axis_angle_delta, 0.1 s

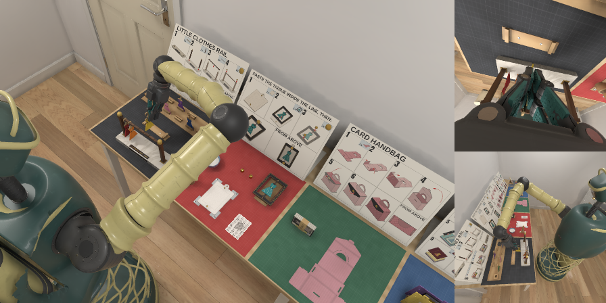R 638 35 132, -41 9 -91, -21 -98 0, 2. Base. Camera -83 -691 1310, 51 26 -82, 50 -86 4

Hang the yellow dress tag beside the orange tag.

position: -2.6 1.0 -1.0; rotation: 0.01 0.05 1.00 5.2; gripper: 0.0
base: 0.0 0.0 0.0
